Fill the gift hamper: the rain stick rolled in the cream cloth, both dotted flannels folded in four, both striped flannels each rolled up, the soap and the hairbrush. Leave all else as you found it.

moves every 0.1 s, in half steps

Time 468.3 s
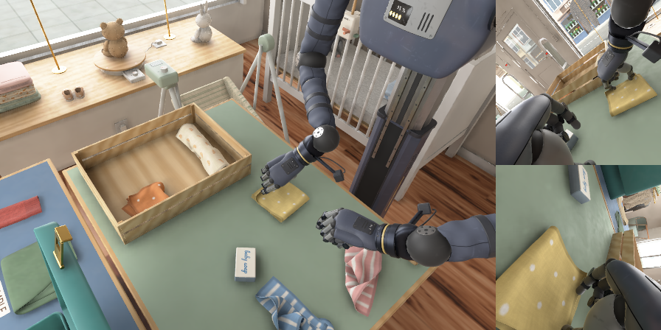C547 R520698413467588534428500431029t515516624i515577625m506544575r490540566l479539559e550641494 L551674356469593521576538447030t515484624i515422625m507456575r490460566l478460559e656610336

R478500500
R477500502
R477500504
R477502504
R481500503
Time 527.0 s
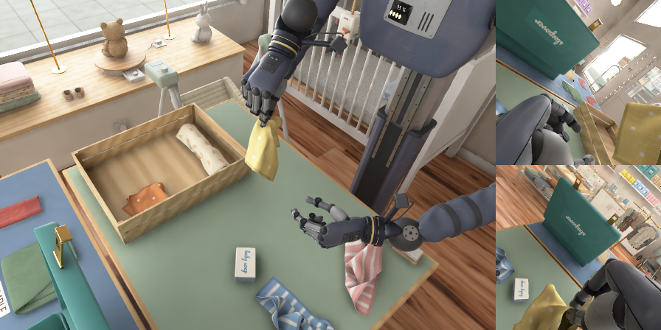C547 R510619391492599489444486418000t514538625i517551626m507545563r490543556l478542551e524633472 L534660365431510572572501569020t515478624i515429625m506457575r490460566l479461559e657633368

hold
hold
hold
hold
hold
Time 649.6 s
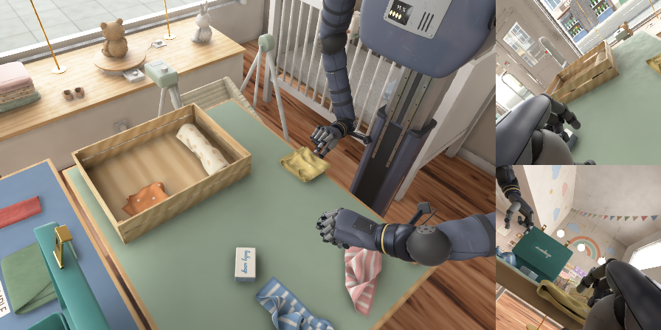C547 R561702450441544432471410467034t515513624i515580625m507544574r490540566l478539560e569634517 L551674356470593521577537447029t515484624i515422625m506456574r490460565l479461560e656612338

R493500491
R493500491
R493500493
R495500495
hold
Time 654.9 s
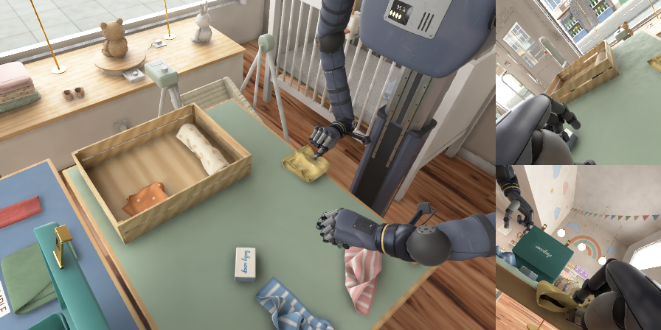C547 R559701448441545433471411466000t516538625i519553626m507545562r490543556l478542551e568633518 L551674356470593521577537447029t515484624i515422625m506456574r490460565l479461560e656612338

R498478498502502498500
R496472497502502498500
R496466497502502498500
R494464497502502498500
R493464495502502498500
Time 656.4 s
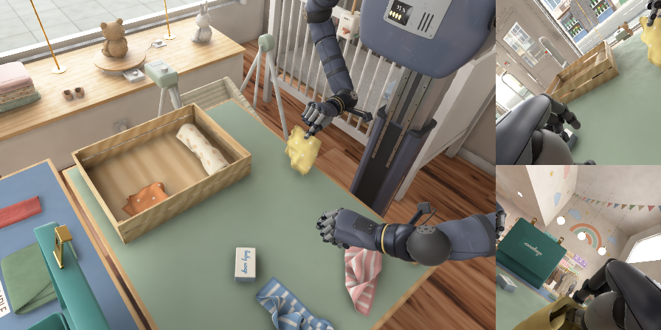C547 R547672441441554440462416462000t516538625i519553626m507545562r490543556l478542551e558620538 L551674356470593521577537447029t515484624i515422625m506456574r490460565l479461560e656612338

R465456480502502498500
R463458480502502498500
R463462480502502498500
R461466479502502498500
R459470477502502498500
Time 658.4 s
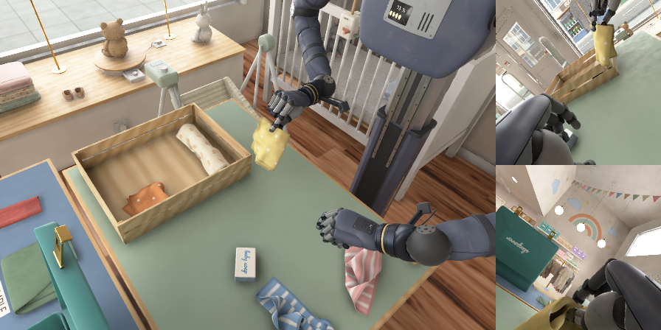C547 R519653426440559445457419460000t516538625i519553626m507545562r490543556l478542551e547619538 L551674356470593521577537447029t515484624i515422625m506456574r490460565l479461560e656612338

hold
hold
hold
hold
Re512500500
Re538502504
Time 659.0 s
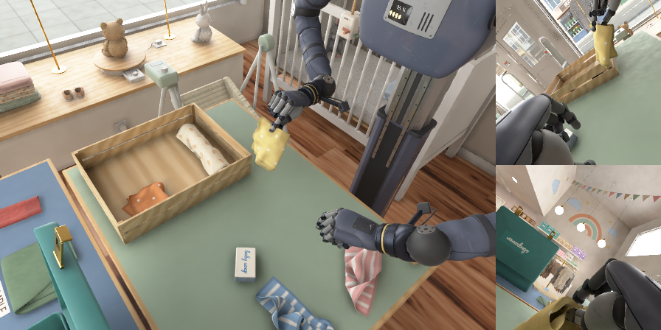C547 R519653426440559445457419460000t516538625i519553626m507545562r490543556l478542551e548619538 L551674356470593521577537447029t515484624i515422625m506456574r490460565l479461560e656612338

Re564504504
Re577504502
Re580502497
R500500500500502500500e578500493
Re577500488
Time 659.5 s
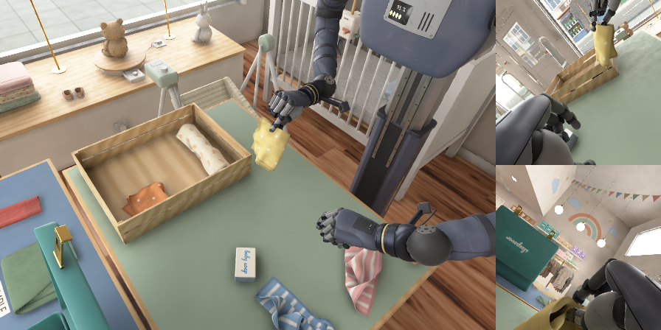C547 R519653426440559446456419460000t516538625i519553626m507545562r490543556l478542551e567620538 L551674356470593521577537447029t515484624i515422625m506456574r490460565l479461560e656612338

R496498501e565500488
R484494501e534500491
R469488501500500500500e505502495
R453482500e490506496
R439478500e487510492
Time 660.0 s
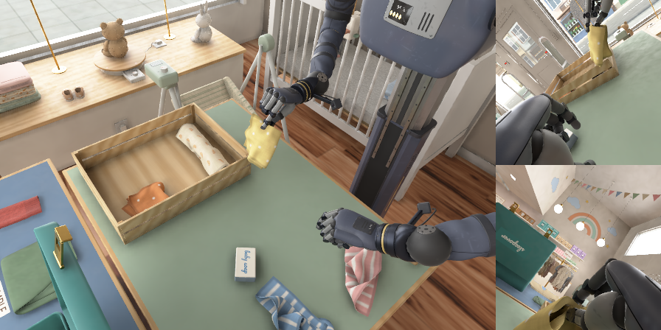C547 R512651426440559446456419460000t516538625i519553626m507545562r490543556l478542551e575621536 L551674356470593521577537447029t515484624i515422625m506456574r490460565l479461560e656612338

R431474499502502498500e488514488
R427474498e489516482
R425478498e485520477
R423484499
R421488501500502498500
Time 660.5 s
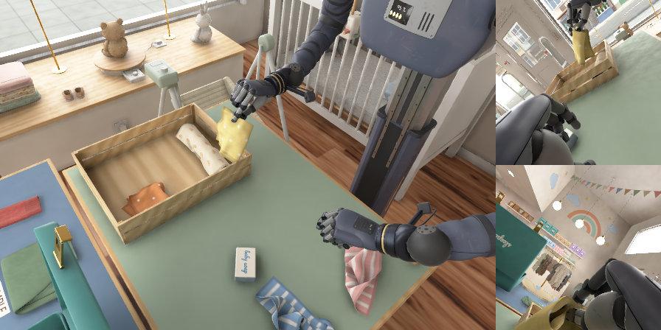C547 R492645425440560447455420460000t516538625i519553626m507545562r490543556l478542551e570625531 L551674356470593521577537447029t515484624i515422625m506456574r490460565l479461560e656612338

R419494501
R419496499
R417500500502502500500
R415500500
R411500501502502498500
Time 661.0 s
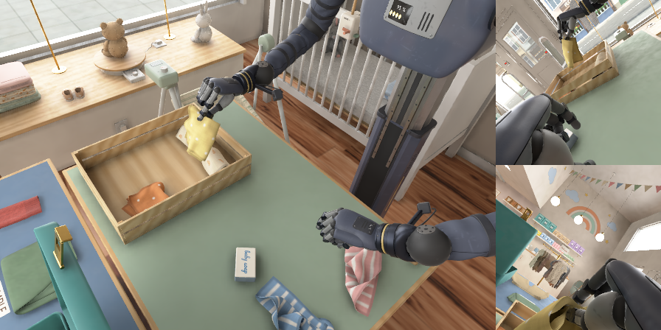C547 R469645425440561448454421460000t516538625i519553626m507545562r490543556l478542551e555629527 L551674356470593521577537447029t515484624i515422625m506456574r490460565l479461560e656612338

R411500501
R411502501
R411502499500500498500
R413500500
R415500500502502498500
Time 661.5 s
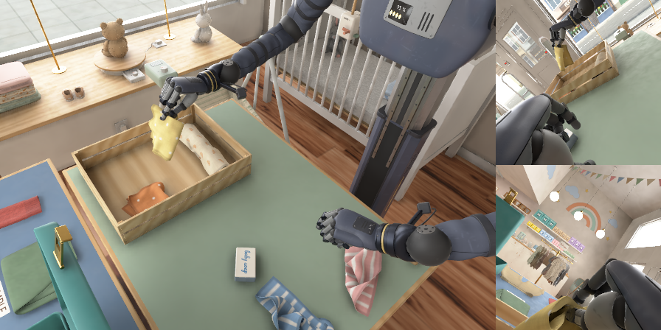C547 R446645425441563449453422459000t516538625i519553626m507545562r490543556l478542551e537628522 L551674356470593521577537447029t515484624i515422625m506456574r490460565l479461560e656612338

R415502498502502498500
R419502499
R423502498502500498500
R428502496
R430504495502502498500
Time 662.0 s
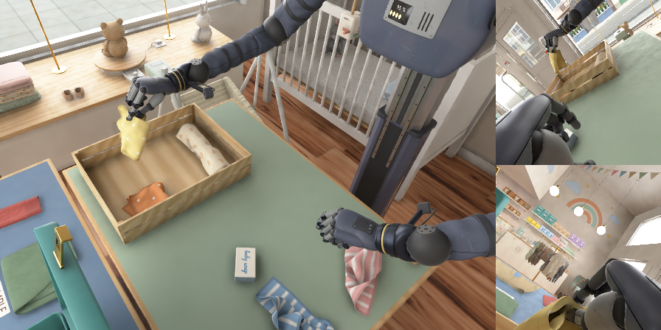C547 R426646424441564451452423458000t516538625i519553626m507545562r490543556l478542551e523627513 L551674356470593521577537447029t515484624i515422625m506456574r490460565l479461560e656612338

R434510493503502496500
R434514493503502496500
R435520491
R437526490502502498500
R443532491503502496500
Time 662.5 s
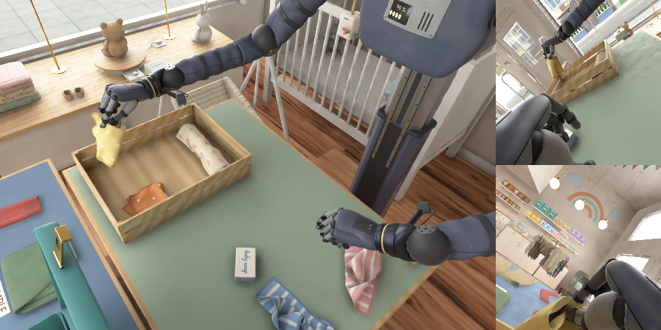C547 R409651422442566452449425457000t516538625i519553626m507545562r490543556l478542551e515627497 L551674356470593521577537447029t515484624i515422625m506456574r490460565l479461560e656612338

R453534492503502496500e478496427
R466534494503502496500e484496437
R478534496
R486532500502500498500
R492534499502500498500
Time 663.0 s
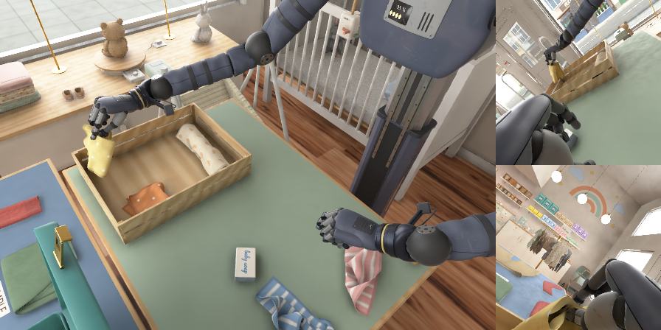C547 R400660421444569454447428456000t516538625i519553626m507545562r490543556l478542551e510625481 L551674356470593521577537447029t515484624i515422625m506456574r490460565l479461560e656612338

R494534499503502496500
R496536499
R494532501502500498500
R498530500
R498522500502500498500
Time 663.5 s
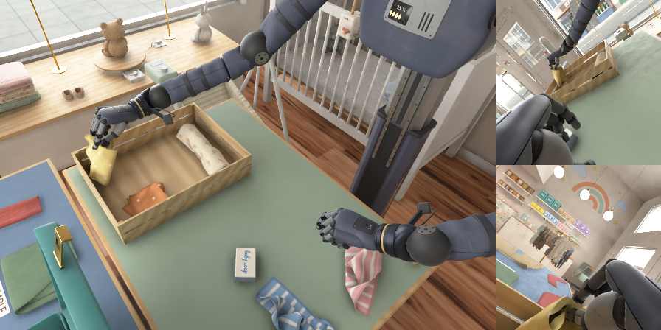C547 R399669420445571455445429455000t516538625i519553626m507545562r490543556l478542551e507622474 L551674356470593521577537447029t515484624i515422625m506456574r490460565l479461560e656612338

R500516500
hold
hold
hold
hold
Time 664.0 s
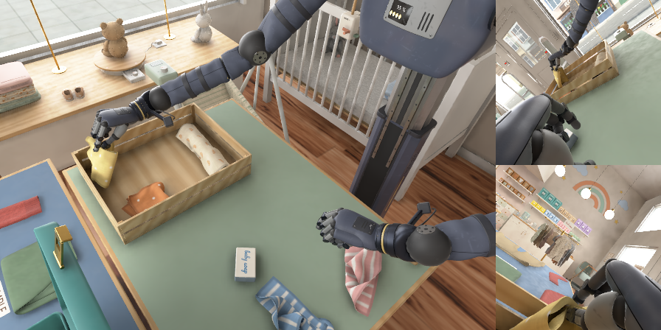C547 R399671420445571456445430455000t516538625i519553626m507545562r490543556l478542551e506621473 L551674356470593521577537447029t515484624i515422625m506456574r490460565l479461560e656612338

hold
hold
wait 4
R502502498
R504506499
R509510497
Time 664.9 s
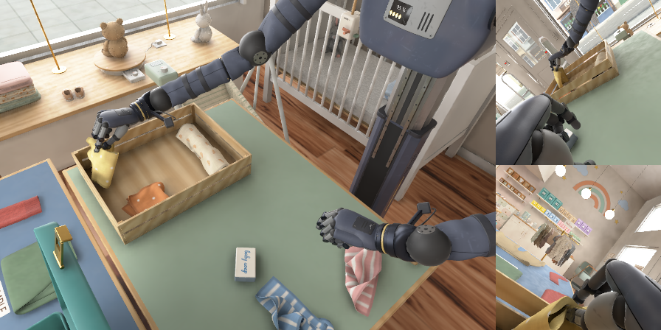C547 R399671420445571456445430455000t516538625i519553626m507545562r490543556l478542551e506621473 L551674356470593521577537447029t515484624i515422625m506456574r490460565l479461560e656612338

R511512498
R512512498
R514512498
R516514499
R518512499
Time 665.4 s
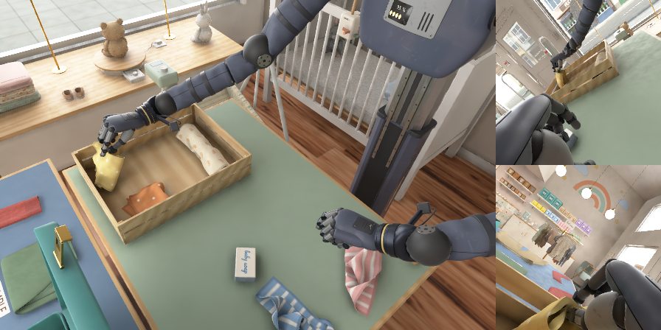C547 R403675420445571456445430455000t516538625i519553626m507545562r490543556l478542551e509623473 L551674356470593521577537447029t515484624i515422625m506456574r490460565l479461560e656612338

R520510499
R522510500
R524508502
R526508504
R525510506
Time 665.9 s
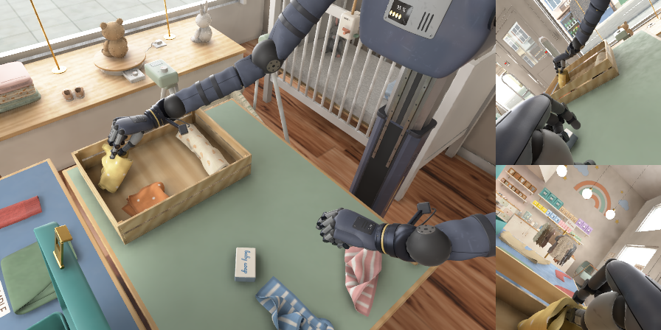C547 R409677420445571456445430455000t516538625i519553626m507545562r490543556l478542551e515628476 L551674356470593521577537447029t515484624i515422625m506456574r490460565l479461560e656612338

R523512508
R521514509
R520516511
R518516511500500498500
R517516509
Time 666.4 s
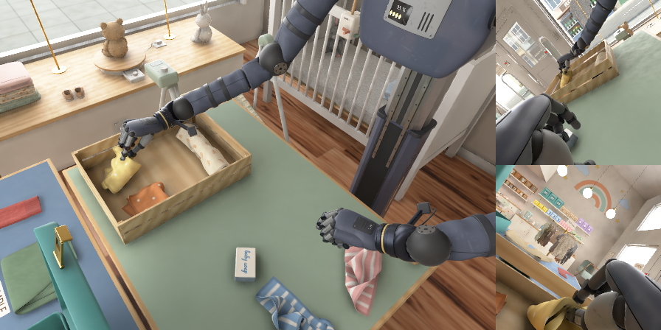C547 R415681423446572456444430455000t516538625i519553626m507545562r490543556l478542551e521632478 L551674356470593521577537447029t515484624i515422625m506456574r490460565l479461560e656612338

R513512506
R511510506
R506504503502500498500
hold
R500498500500500500500
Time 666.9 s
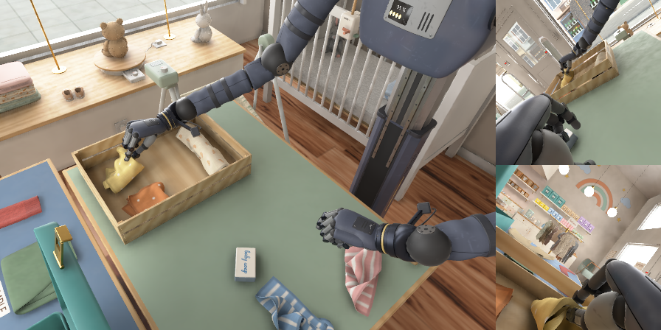C547 R416683424446573457444431454000t516538625i519553626m507545562r490543556l478542551e522633480 L551674356470593521577537447029t515484624i515422625m506456574r490460565l479461560e656612338

hold
hold
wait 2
R502504502
R505508505
R511512506502500498500
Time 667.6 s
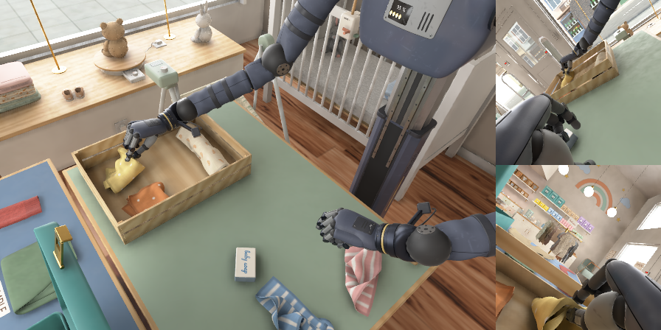C547 R417684424446572457444431454000t516538625i519553626m507545562r490543556l478542551e523633479 L551674356470593521577537447029t515484624i515422625m506456574r490460565l479461560e656612338

R515516509503498496500
R514520510503498494500
R514522510503500494500
R514522510505500495500
R515522509505500495500
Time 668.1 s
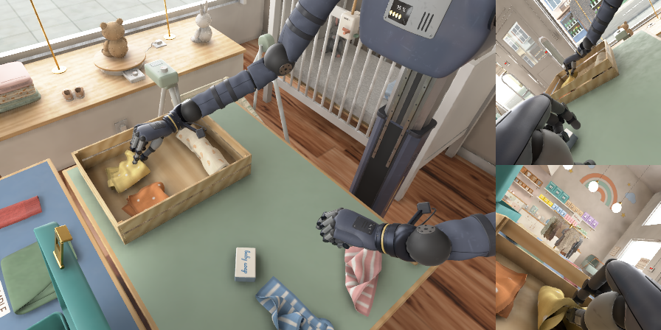C547 R421689427450576459441435452000t516538625i519553626m507545562r490543556l478542551e525634482 L551674356470593521577537447029t515484624i515422625m506456574r490460565l479461560e656612338

R513522510505500495500
R511520508505500495500
R507518507505500495500
R505518505503500494500
R503514505503500496500
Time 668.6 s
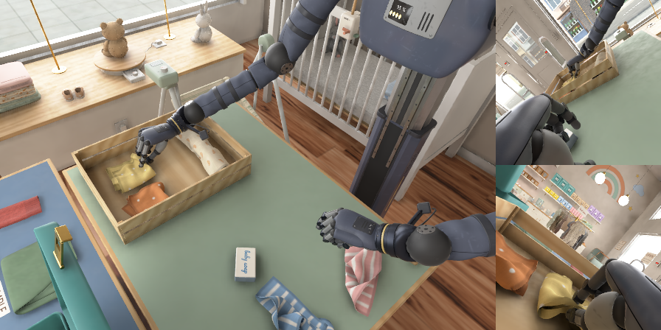C547 R424695429454580462438440449000t516538625i519553626m507545562r490543556l478542551e525634484 L551674356470593521577537447029t515484624i515422625m506456574r490460565l479461560e656612338

R504508503502500498500
R502504502
hold
hold
hold
Rt501517494i501482493m500500501r500500501l500500501
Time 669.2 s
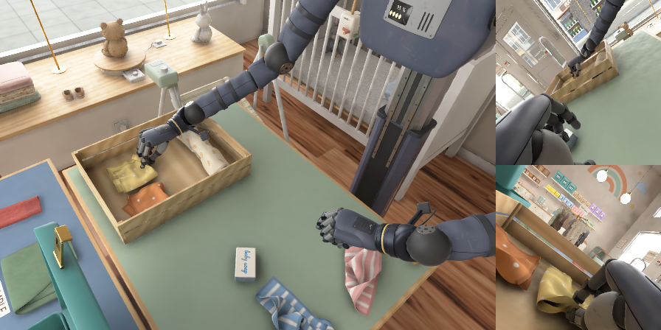C547 R424696429454581463438441449000t516538625i519553626m507545562r490543556l478542551e525634484 L551674356470593521577537447029t515484624i515422625m506456574r490460565l479461560e656612338

Rt500507497i499494497m500499505r500498503
Rt500495499i498508500m500498508r500498505l501498505
Rt501492499i498516501m500500506r500498508l501497508
Rt501491499i498518500m500500506
Rt500494500i499508499m500500505r500500504
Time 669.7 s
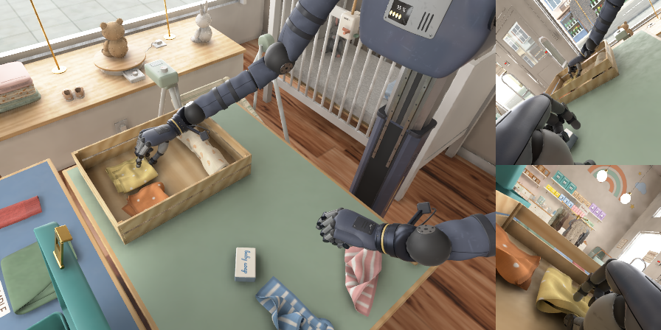C547 R424696429454581463438441449011t515529624i515567626m507544572r490540565l479539559e525634484 L551674356470593521577537447029t515484624i515422625m506456574r490460565l479461560e656612338

Ri500500499r500500502
hold
R502500500
hold
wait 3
R502498502
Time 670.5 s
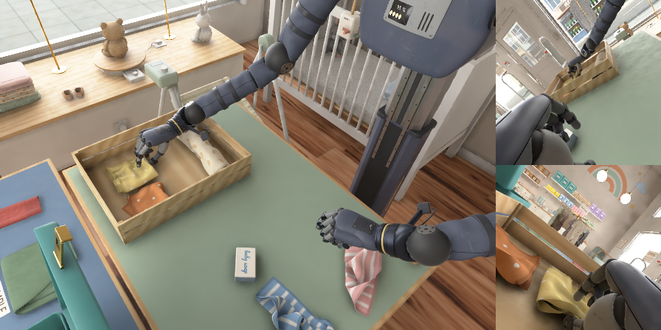C547 R424696429454581463438441449011t515529624i515565625m507543574r490540566l479539559e525634484 L551674356470593521577537447029t515484624i515422625m506456574r490460565l479461560e656612338

Rt500499500
hold
hold
hold
R504500503
R507500505
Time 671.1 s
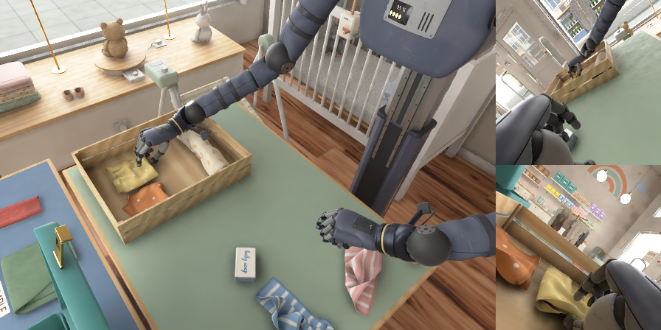C547 R425696430454581463438441449012t515528624i515565625m507543574r490540566l479539559e526635485 L551674356470593521577537447029t515484624i515422625m506456574r490460565l479461560e656612338

R513500508
R515496509e518506511
R514496510e518506513
R512496512e517506517
R512494512e515504523
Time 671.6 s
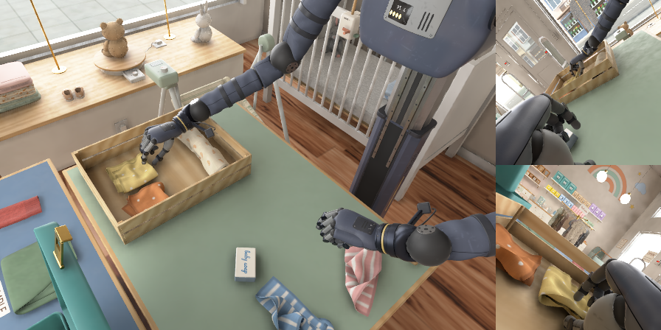C547 R428695432454581463438441449012t515528624i515565625m507543574r490540566l479539559e530636489 L551674356470593521577537447029t515484624i515422625m506456574r490460565l479461560e656612338

R511488510502500498500e509500532
R505476509505498493500e490486563
R501462504508498489500
R500460498508498489500
R503466496508496489500
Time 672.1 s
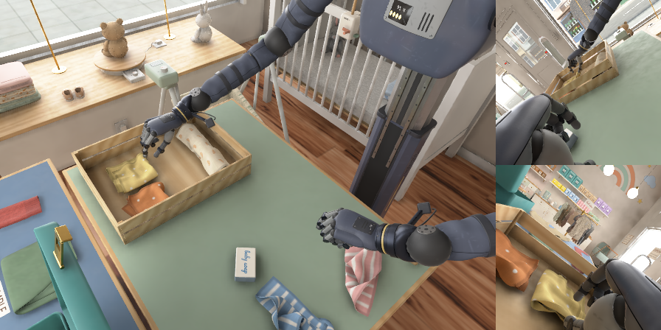C547 R430688434459585467435447445012t515528624i515565625m507543574r490540566l479539559e523629507 L551674356470593521577537447029t515484624i515422625m506456574r490460565l479461560e656612338

R504472501508496487500
R499472504510498486500
R491470503513496482500
R482466501515494482500e417400497
R476466500517494483500e428406482
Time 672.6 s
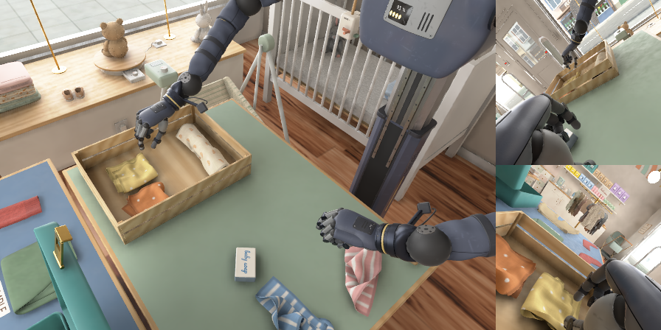C547 R428680434471592475431462438012t515528624i515565625m507543574r490540566l479539559e498602516 L551674356470593521577537447029t515484624i515422625m506456574r490460565l479461560e656612338

R474468498517494483500e436408471
R472470499515494482500e443414464
R474472496513494484500
R475474494510496486500
R475476494510496487500
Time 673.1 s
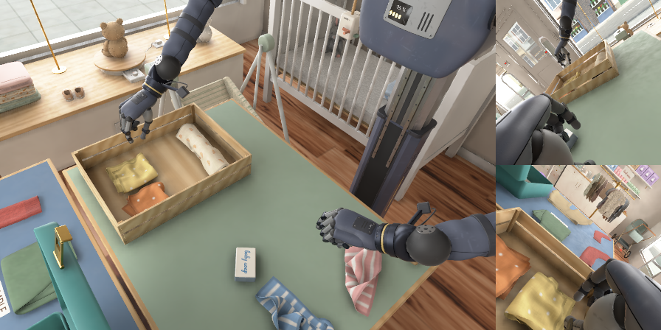C547 R421672434486598486430480431012t515528624i515565625m507543574r490540566l479539559e484581506 L551674356470593521577537447029t515484624i515422625m506456574r490460565l479461560e656612338

R474478498510496491500
R484486501507498495500
hold
hold
R502500500
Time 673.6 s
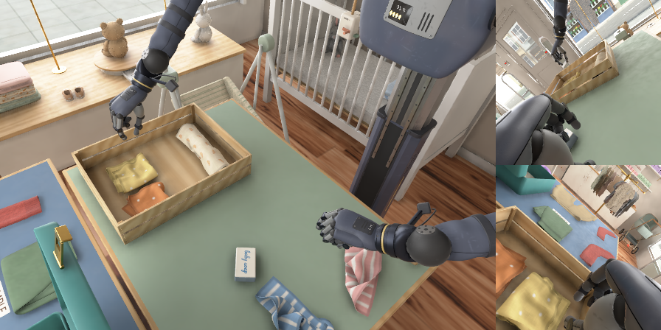C547 R418669434490599490430486430012t515528624i515565625m507543574r490540566l479539559e480571498 L551674356470593521577537447029t515484624i515422625m506456574r490460565l479461560e656612338

hold
hold
R510494491t500495500i500505500 L504498499t500495500i500504500
R521488481t500492500i500509500 L510494502502498502500
R533480471 L516488503501496504500t500495500i500504500
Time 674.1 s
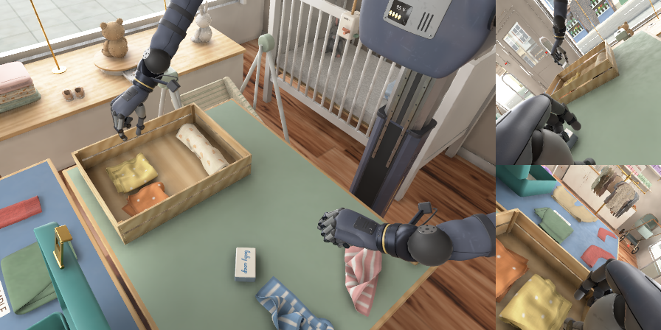C547 R419669433490599490430486429015t515525624i515568625m507543574r490540566l479539559e480571499 L552674356470593521577537448026t515482624i515424625m506456574r490460565l479461560e658612338

R544476465500498500500 L520486503501496504500t500499500i500501500
R552472456t500498500 L522484502502496502500t500494499i500506499m500500499r500500499l500500499
R557472451500498500500 L522484502504494503500t500498500i500502500m499500500r500500501
R560474445500496500500 L522482502503494505500t500492499i501508499m500500498r500500499l500500498
R562480445 L524482502501494504500t500499500i500501500m500500501r500500501l501500500
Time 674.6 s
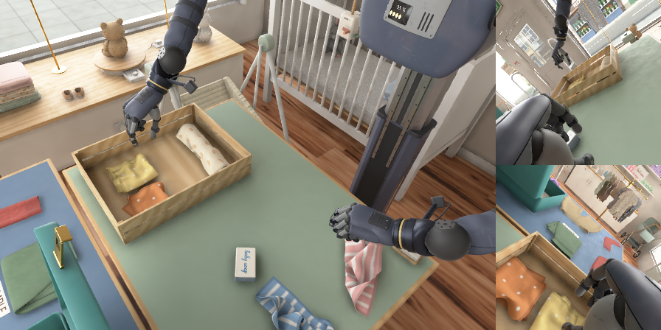C547 R432662422490599490431486429024t515520624i515574625m507543574r490540566l479539559e480568501 L557670357466591522578541452018t515476624i515429625m506456574r490460566l478461559e665608339

R562486443500498500500 L524484502501494504500t500503500i500499500m500500501l500500501
R562494443500498500500 L524484502503496505500l500500501
R562498441500496500500 L522484502503496505500
R565502440500496498500e494510461 L522484502501494504500
R567504436500496498500e494508452 L524484502502494502500
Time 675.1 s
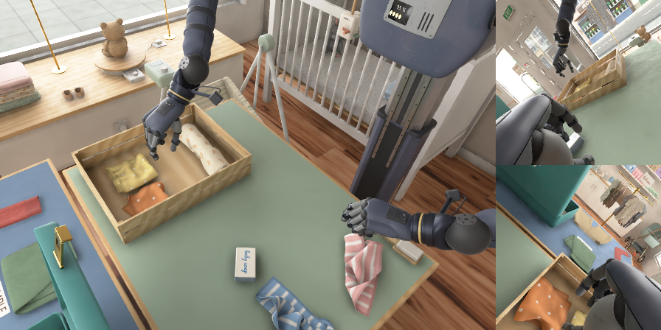C547 R450660405491599490434486426024t515519624i515574625m507543574r490540566l479539559e479571495 L563665358460589521578545457020t515478624i516429625m506456574r490460566l479461559e673604340

R570504432502496498500 L526484502503494505500
R572506431502496498500 L526484502503494505500
R572506431502496498500 L526484502501496504500
R572510433502496498500e503514434 L524484502501496504500
R570510431502494498500e506512428 L522486502501496504500
